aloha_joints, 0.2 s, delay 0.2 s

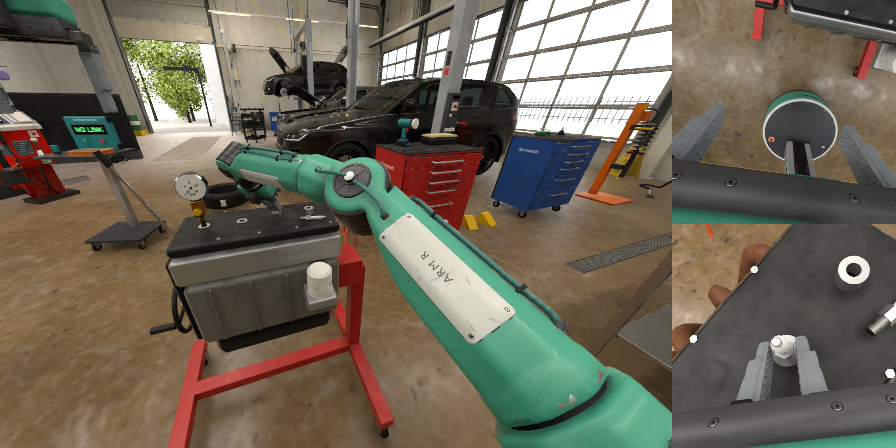R joints 111 -8 -123 33 97 -82 79, 847 -50 41, 43 -38 -82, -66 -75 0, 22. L joints 148 16 -135 50 144 -111 22, 615 238 336, 0 0 -100, 0 -100 0, 110. Torso joints 447. Camera 143 -27 336, 84 -28 -47, -32 -95 0
[2.578, 0.286, -2.349, 0.871, 2.511, -1.943, 0.376, 1.00, 1.936, -0.147, -2.154, 0.584, 1.693, -1.425, 1.386, 0.20, 0.447]

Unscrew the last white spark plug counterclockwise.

[2.578, 0.286, -2.348, 0.872, 2.511, -1.943, 0.377, 1.00, 1.924, -0.159, -2.148, 0.554, 1.689, -1.444, 1.383, 0.00, 0.447]
